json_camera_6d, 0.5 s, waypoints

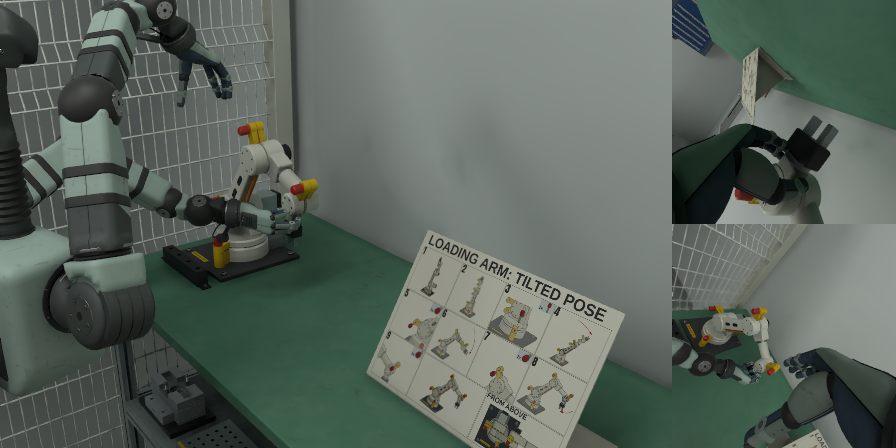R -257 -241 1397, 1 93 37, 62 -29 73, 81, tips 13 -10 103, 18 89 104, 3 90 105, -11 90 102. L -100 -15 1645, 81 -22 54, -58 -43 69, 31, tips 13 -16 104, 20 -61 106, 6 -59 105, -9 -34 55. Base. Camera 1657, -1 -93 -37
{"right": {"position": [-0.257, -0.241, 1.397], "rotation": [-0.782, -0.225, 0.581, 0.623, -0.293, 0.725], "gripper": 0.081, "thumb": [0.013, -0.010, 0.103], "index": [0.018, 0.089, 0.104], "middle": [0.003, 0.090, 0.105], "ring": [-0.011, 0.090, 0.102]}, "left": {"position": [-0.100, -0.015, 1.645], "rotation": [-0.083, 0.875, 0.478, -0.578, -0.433, 0.692], "gripper": 0.031, "thumb": [0.013, -0.016, 0.104], "index": [0.020, -0.061, 0.106], "middle": [0.006, -0.059, 0.105], "ring": [-0.009, -0.034, 0.055]}, "base": [0.000, 0.000, 0.000]}

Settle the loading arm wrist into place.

{"right": {"position": [-0.256, -0.241, 1.397], "rotation": [-0.782, -0.225, 0.582, 0.623, -0.292, 0.725], "gripper": 0.081, "thumb": [0.013, -0.010, 0.103], "index": [0.018, 0.089, 0.104], "middle": [0.003, 0.090, 0.105], "ring": [-0.011, 0.090, 0.102]}, "left": {"position": [-0.101, -0.024, 1.645], "rotation": [-0.083, 0.874, 0.478, -0.578, -0.433, 0.691], "gripper": 0.012, "thumb": [0.014, -0.034, 0.100], "index": [0.019, -0.049, 0.103], "middle": [0.005, -0.049, 0.102], "ring": [-0.009, -0.034, 0.054]}, "base": [0.000, 0.000, 0.000]}
